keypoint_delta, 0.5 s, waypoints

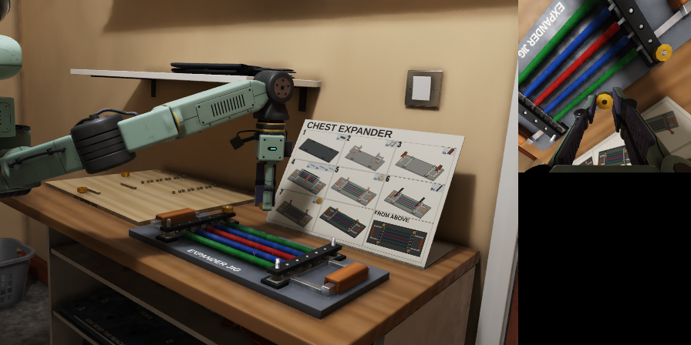R 29 252 1008, 0 100 0, -13 0 99, 25. Base. Camera 354, 1 19 98, 100 -5 0

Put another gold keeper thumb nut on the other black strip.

R501501499498499510501499491 B499437500
